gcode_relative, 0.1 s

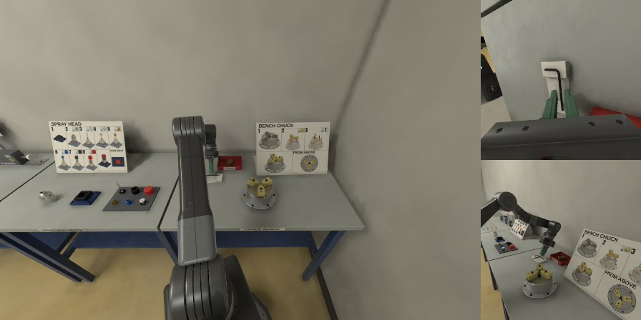R 631 -171 900, -47 19 -86, 80 -32 -50, 12. Base. Camera -88 -36 1543, 72 -32 -62, -40 -92 0

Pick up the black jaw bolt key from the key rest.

G91 G1 X-1.3 Y0.6 Z-2.5
